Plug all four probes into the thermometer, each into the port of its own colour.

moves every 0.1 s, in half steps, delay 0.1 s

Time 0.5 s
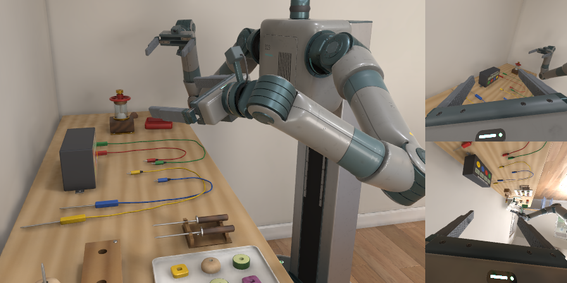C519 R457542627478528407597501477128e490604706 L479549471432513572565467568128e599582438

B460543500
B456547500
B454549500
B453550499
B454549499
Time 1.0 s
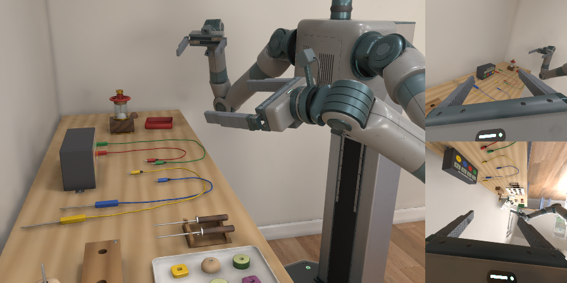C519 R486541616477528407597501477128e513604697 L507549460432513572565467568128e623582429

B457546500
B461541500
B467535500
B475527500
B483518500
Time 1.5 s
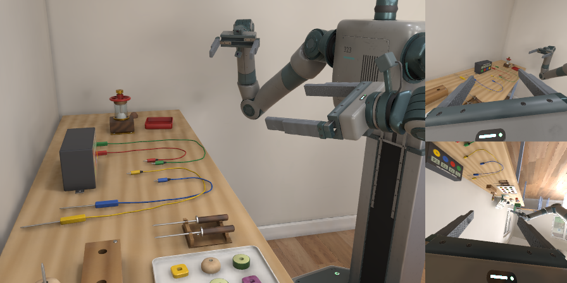C519 R514541605477528407597501476128e543604686 L535549450432512572566467568128e651582418

B492509500
hold
hold
hold
hold
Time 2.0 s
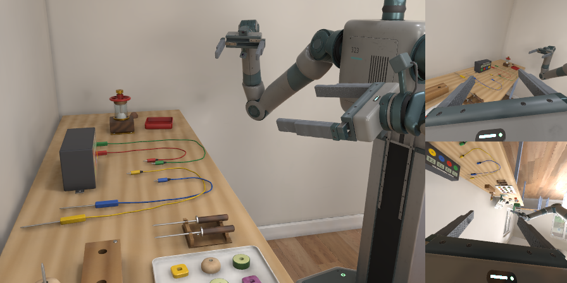C519 R516542604477528407597501476128e548604683 L538549448432513572565467568128e657582415

hold
hold
hold
hold
hold
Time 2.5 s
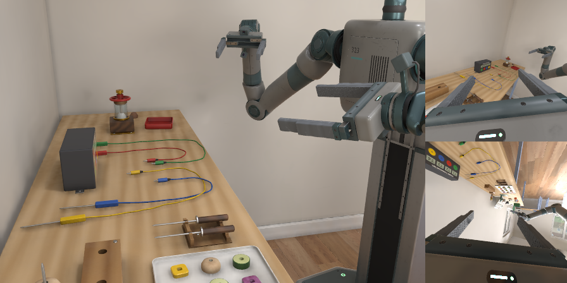C519 R517541604477528407597501476128e548604683 L539549448432513572565467568128e658582415

hold
R494506495502500507500
R481518489509500514500
R460536476519498529500
R444550469528498543500
R431564462538496557500
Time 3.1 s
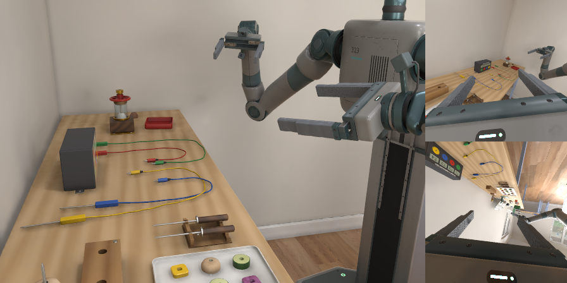C519 R513545601475532409597512478128e547605681 L539549448432513572565467568128e658582415

R425570460548494567500
R425572460554490572500
R426572463557488571460
R430570466561484569460
R432568470563482566460
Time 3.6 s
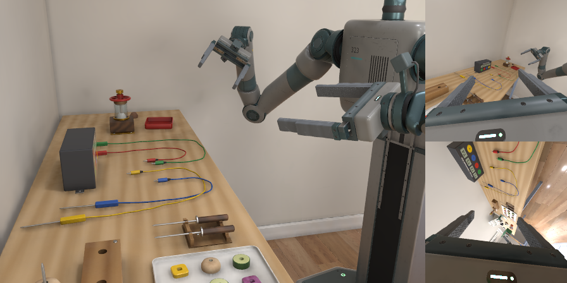C519 R497560593462546420579561497095e543605678 L539549448432513572565467568128e658582415

R436566473567480564460
R436566473567478561460e470470503
R439568475569476558477e464466501
R440568474570472554500e461466496
R440570476572470550500e456462493
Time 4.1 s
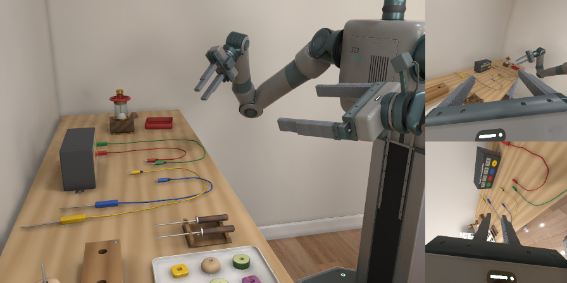C519 R485573587450559437547580538029e538599679 L539549448432513572565467568128e658582415

R442572478575468547500e454464481
R444576479578468542500
R444578479579466538500
R444584479580464533500
R443592480578462529500e459490451
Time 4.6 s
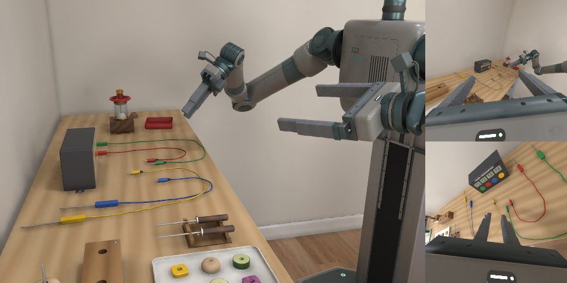C519 R471591581440570462505551586029e526591674 L539549448432513572565467568128e658582415

R446602483577464524500
R450606483570466519500
R462598487551476512500
R474582491530486507500
R485558497
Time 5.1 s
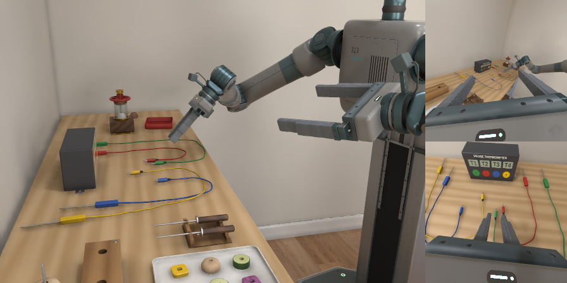C519 R460612577435574483478503598029e522592665 L539549448432513572565467568128e658582415

R493536500
R497518500
hold
hold
R502498501
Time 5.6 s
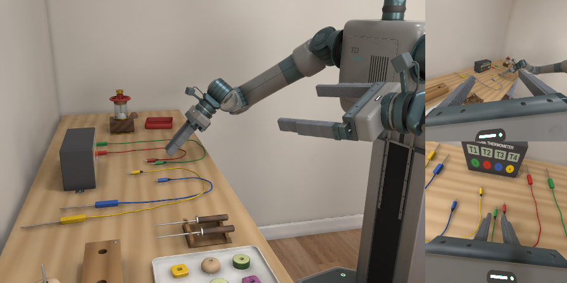C519 R458619576435574485477500597029e523593665 L539549448432513572565467568128e658582415

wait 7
R502496504
hold
hold
hold
R494508498
R482518494
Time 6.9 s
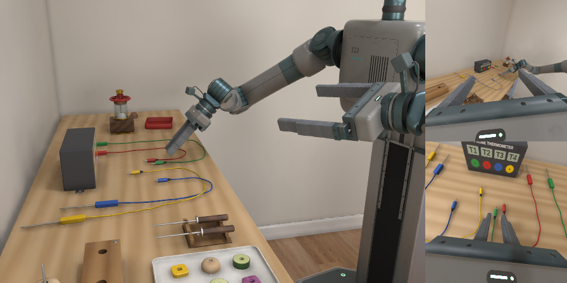C519 R458619576435574484477500597029e523593666 L539549448432512572565467568128e658582415

R470532490e503516485
R464538491e503518482
R469536492
R478526496
R488512499
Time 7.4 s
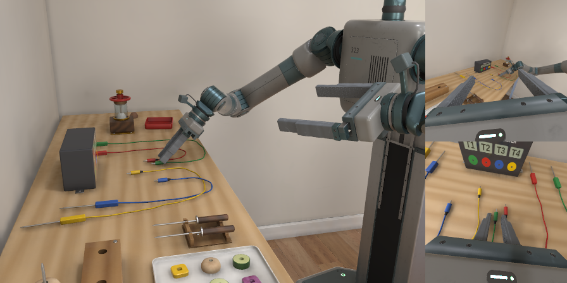C519 R452625574435574485477500597029e523596663 L539549448432513572565467568128e658582415

hold
hold
R502498501500498500471
hold
hold
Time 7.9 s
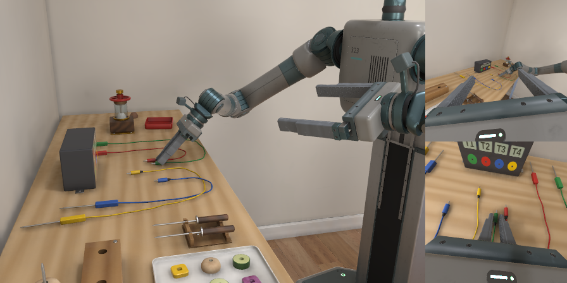C519 R451626574435574484476500597011e523596663 L539549448432513572565467568128e658582415

hold
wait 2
R502484501
R500468497
R492444484
R480430466
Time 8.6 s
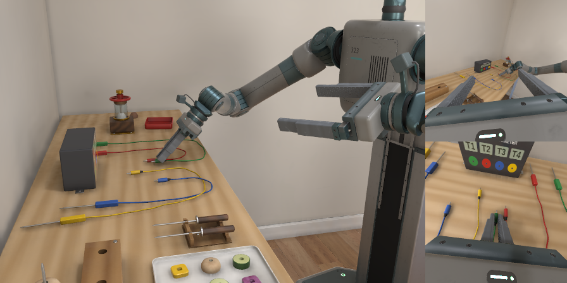C519 R451622573435574484476500597011e521595662 L539549448432513572565467568128e658582415

R466436441500502500500
R453452421e453494401
R444472410e459498391
R438486408e466498391
R434496410e469492396
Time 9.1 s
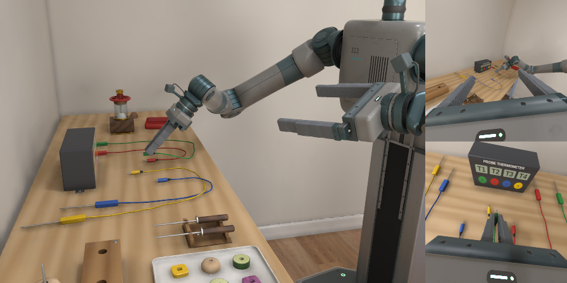C519 R441613558435575485477500597011e512592643 L539549448432513572565467568128e658582415

R430504412e467476406
R426512419e465464415
R421516425e464452424
R422520441e467452436
R429520458
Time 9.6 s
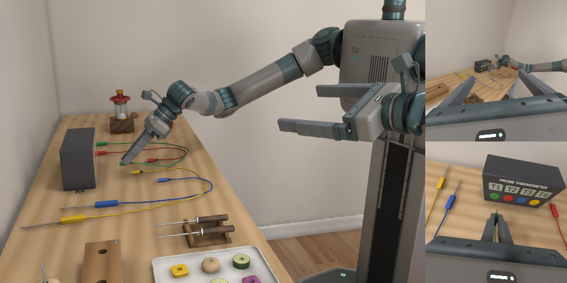C519 R425616540435574485477499597011e505585625 L539549448432512572565467568128e658581415

R445514477
R463506490
hold
R493498502
hold
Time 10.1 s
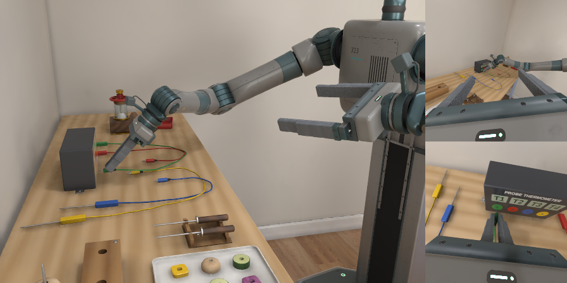C519 R417618537435574485477500597011e503582620 L539549448432512572565467568128e658581415

hold
hold
hold
hold
hold
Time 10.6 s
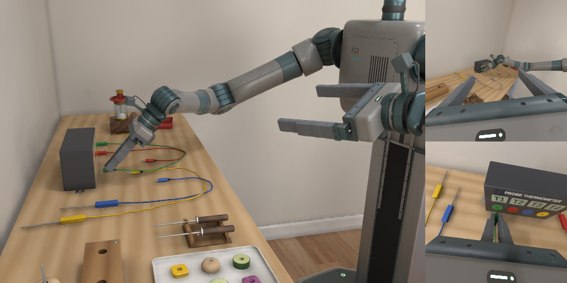C519 R417618537435574485477500597011e503582620 L539549448432512572565467568128e658582415

hold
hold
hold
R496498502498502499500
R493498502
R490498500
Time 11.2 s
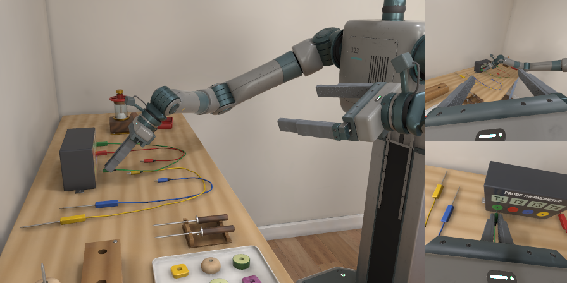C519 R417618537435574485477500597011e503582620 L539549448432512572565467568128e658582415

R488498499
R484496498
R481496499e492482487
R480496497e489476487
R477496498e488472486
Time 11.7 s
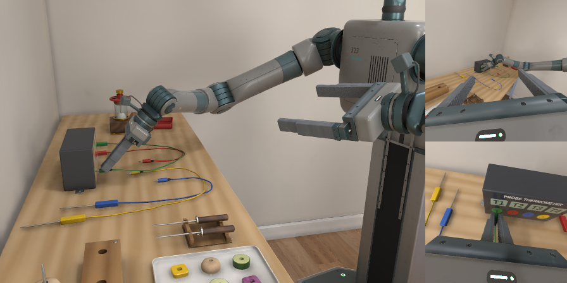C519 R414618536435575485478500597011e502579618 L539549448432512572565467568128e658581415

R472496497
R472496497
R472496497
hold
hold
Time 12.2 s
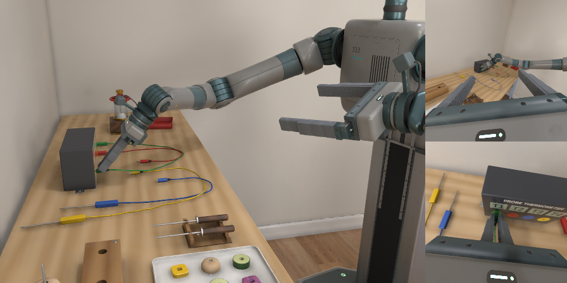C519 R412618535437576485478500598011e501576616 L540549448432512572566467568128e658581415

R481496499
hold
hold
R486496499
R490498500
R496498502
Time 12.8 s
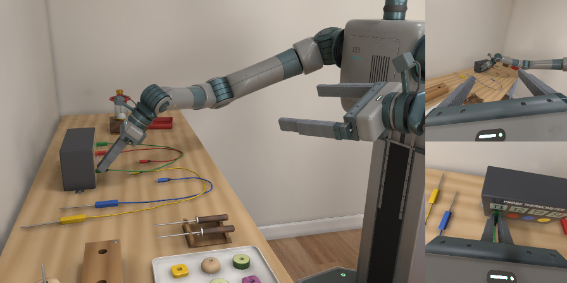C519 R412618535437576486478500598011e501576616 L539549448432512572565467568128e657581415

R500498503
R502498504
hold
hold
hold
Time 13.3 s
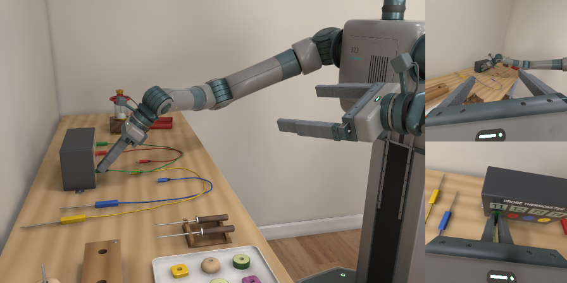C519 R412618535435575485478501597011e501577618 L539549448432512572565467568128e658581415

hold
hold
R502496504
hold
hold
R504496505500500500519
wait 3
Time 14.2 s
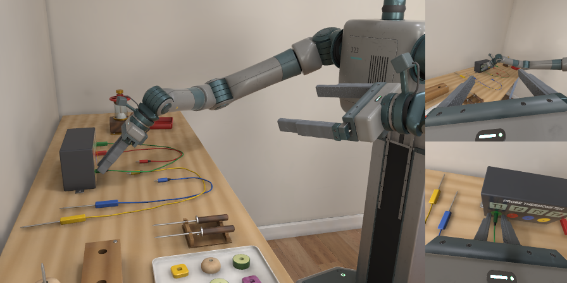C519 R412618536435575485478500597030e501577618 L539549448432512572565467568128e658581415

R505494504
R512482504
R529468514
R552454528500496500500
R575456547500494500500
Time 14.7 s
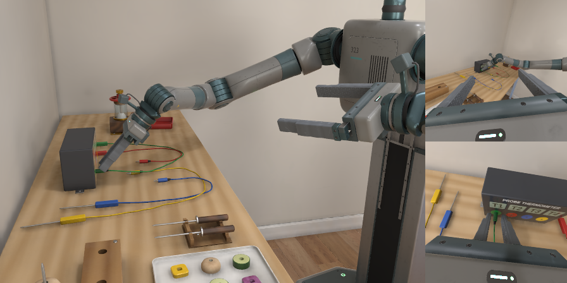C519 R415615537435574485477500597030e501576622 L539549448432512572565467568128e658581415

R594466561500490500500e512510595
R604486571500488500500e522518605
R606506575501486498500e530522611
R594524568501486498500
R573540556
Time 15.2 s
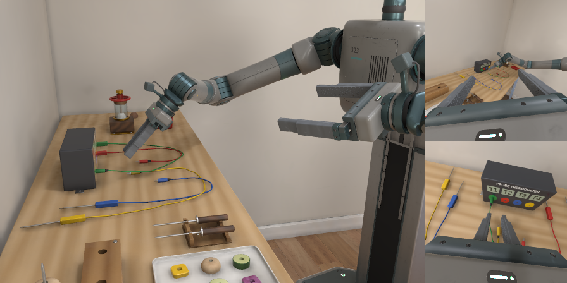C519 R434610550436574480470500595030e505579644 L539549448432512572566467568128e658582415

R547544537500494497500
R525538520
R509524509
R503512502
hold
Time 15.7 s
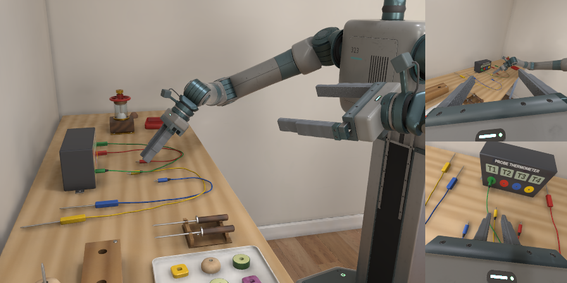C519 R442618556438575477467500594030e509581651 L539549448432512572565467568128e658582415

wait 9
R500498500
hold
hold
hold
R494508498499500502488
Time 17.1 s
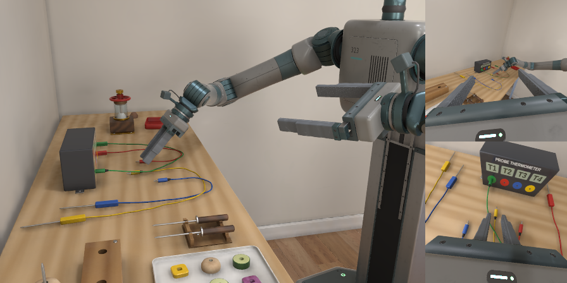C519 R442618555438575478466500594030e509582651 L539549448432512572565467568128e658582415

R485520494
R474534491500498503500
R465540490
R469534492
R478524493500500500500
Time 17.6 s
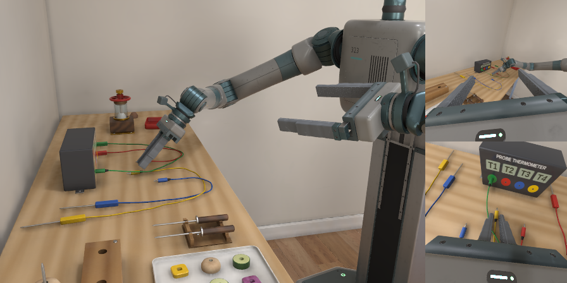C519 R438623554437574477466500594018e509583649 L539549448432513572565467568128e658582415

R490512497
hold
hold
R502498501500500500482
hold
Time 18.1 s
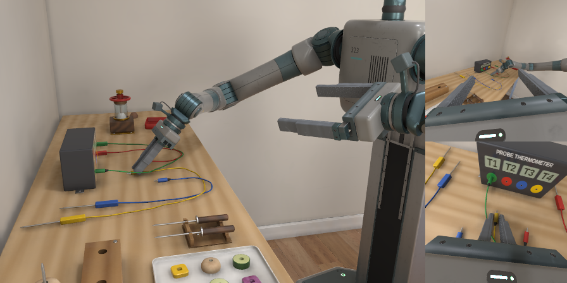C519 R435626553437574477466500594017e509584647 L539549448432512572565467568128e658581415

hold
hold
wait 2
R500486503
R501470506
R497446515500502500500
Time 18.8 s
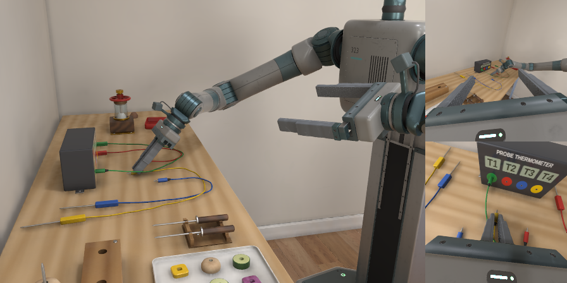C519 R435625553437574477466500594011e508583647 L539549448432512572565467568128e658582415

R490434527500504500500
R476436550500508500500e493474522
R462452569500510500500
R449474584500512500500
R439492584499512502500
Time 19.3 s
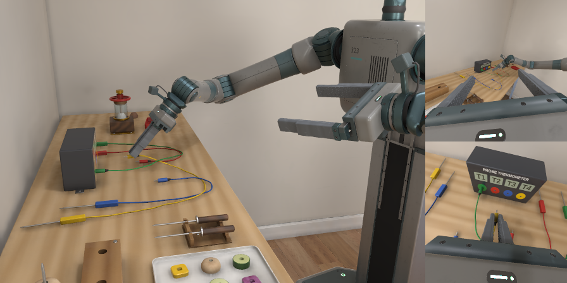C519 R430615561436575480470500595011e507579651 L539549448432512572565467568128e658582415

R426508575499512502500
R420518558499510502500
R421520537500508500500
R431516516
R450510503
